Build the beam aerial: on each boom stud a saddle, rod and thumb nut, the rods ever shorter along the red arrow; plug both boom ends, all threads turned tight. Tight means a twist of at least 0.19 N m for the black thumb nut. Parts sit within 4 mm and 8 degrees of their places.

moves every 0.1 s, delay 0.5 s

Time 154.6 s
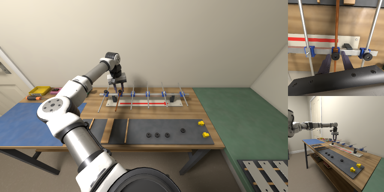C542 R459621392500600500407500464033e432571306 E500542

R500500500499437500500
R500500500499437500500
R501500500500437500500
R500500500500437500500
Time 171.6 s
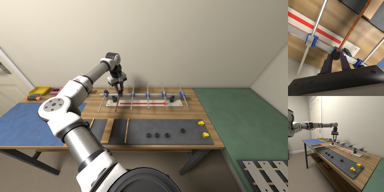C542 R459622392500600499413500451025e433572306 E500542

R500499501500496500500
R500499500500476500500
R500500500500453500500
R500500500500440500500
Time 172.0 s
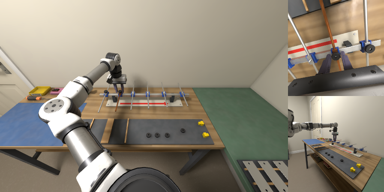C542 R459622392500600500400500505033e432573306 E500542

R500500500499437499500
R501500500499436499500e500500499
R500500500499436500500
R500500500499437500500
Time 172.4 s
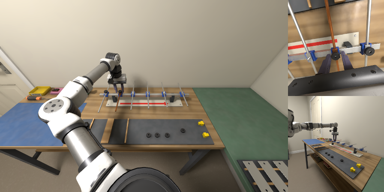C542 R459622392500600500403500474033e432572306 E500542

R500500500500437500500
R500500500500437500500
R500500500500437500500
R500500500499437499500
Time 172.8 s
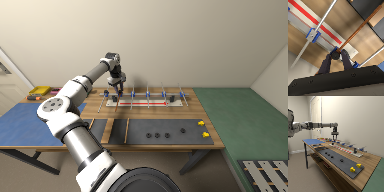C542 R459622392500600500449500414033e433571306 E500542

R500500500499436499500
R500500500499436500500
R500500500500437500500
R500500500500437500500e500497500
